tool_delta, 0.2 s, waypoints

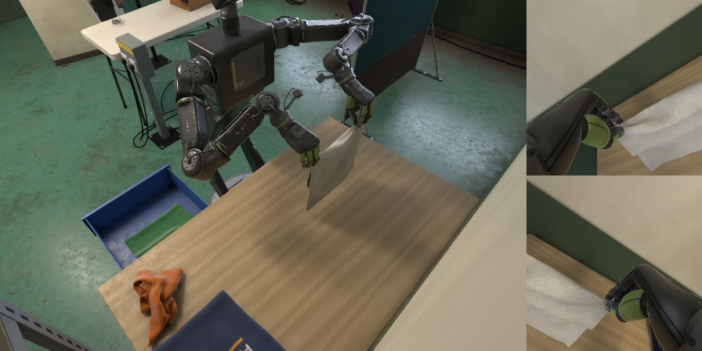R 121 734 694, 27 96 -12, 66 -27 -70, 0, tips 15 37 125, 22 51 126, 3 49 124, -13 47 122, -27 49 109. L 294 733 861, 11 96 -27, -67 28 69, 0, tips 17 -35 124, 22 -51 126, 2 -49 125, -12 -47 122, -28 -49 110. Base. Camera 1849, -3 76 65, 100 5 0

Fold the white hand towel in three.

R502502492499500500500t504536482i497479490m502493496r500500500l500500500 L500498492501500500500t502467484i496522489m503509495l500500500 B500500500
